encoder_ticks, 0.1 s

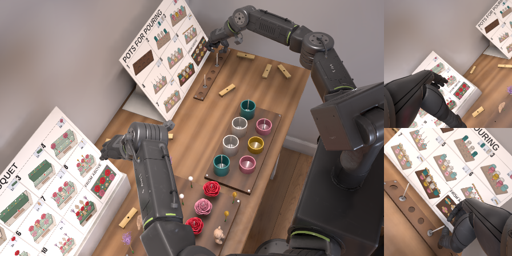R joints 72 66 -74 50 105 -53 -34, 581 -562 872, 0 0 -100, 98 18 0, 6, tips 14 26 91, 15 53 92, 5 36 62, -8 34 55, -18 33 50. L joints 140 36 -120 101 100 -61 52, 541 118 1132, 0 0 -100, -99 17 0, 81, tips 13 10 103, 18 -89 104, 3 -90 105, -11 -90 102, -24 -88 86. Torso joints 656. Base. Camera 148 532 1993, 27 -53 -81, -91 -41 -4
2872,2801,1203,2622,3237,1447,1660,6,14,26,91,15,53,92,5,36,62,-8,34,55,-18,33,50,3637,2453,685,3194,3187,1349,2634,81,13,10,103,18,-89,104,3,-90,105,-11,-90,102,-24,-88,86,656,0,0,2048

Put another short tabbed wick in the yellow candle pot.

2852,2795,1205,2614,3245,1465,1654,6,14,26,91,15,53,92,6,36,62,-8,34,55,-18,33,50,3637,2452,685,3193,3187,1349,2635,81,13,10,103,18,-89,104,3,-90,105,-11,-90,102,-24,-88,86,656,0,0,2048
